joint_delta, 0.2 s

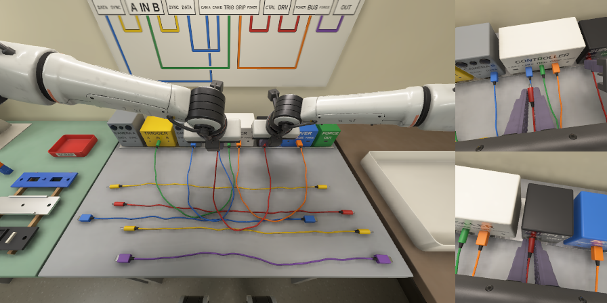R joints 96 30 -112 95 -117 60 -103, 596 -137 50, 49 0 -87, -1 -100 0, 12. L joints 104 18 -110 106 -113 70 -85, 525 33 111, 51 -2 -86, 0 -100 2, 11. Torso joints 331. Base. Head 0 48. Camera 148 0 498, 67 0 -74, 0 -100 0

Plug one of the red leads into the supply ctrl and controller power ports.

R497495501482495491493488 L499500500497501499497489 B500500500 E500500
